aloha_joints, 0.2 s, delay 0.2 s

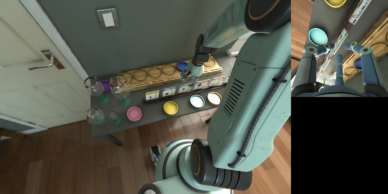R joints 21 21 117 2 39 -24, 372 -156 137, -6 0 -100, 100 0 -6, 32, tips 0 -25 146, 20 12 146, -21 12 146. Torso joints 286. Base. Head -14 62. Camera 34 195 717, 45 -11 -88, -24 -97 0
[0.374, 0.362, 2.043, 0.043, 0.675, -0.410, 0.22, 0.000, -0.025, 0.146, 0.020, 0.012, 0.146, -0.021, 0.012, 0.146, 0.286, 0.000, 0.000, 0.000, -0.240, 1.086]

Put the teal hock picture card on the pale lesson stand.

[0.368, 0.430, 2.054, 0.045, 0.605, -0.408, 0.23, 0.000, -0.025, 0.147, 0.021, 0.013, 0.147, -0.021, 0.012, 0.147, 0.286, 0.000, 0.000, 0.000, -0.238, 1.086]
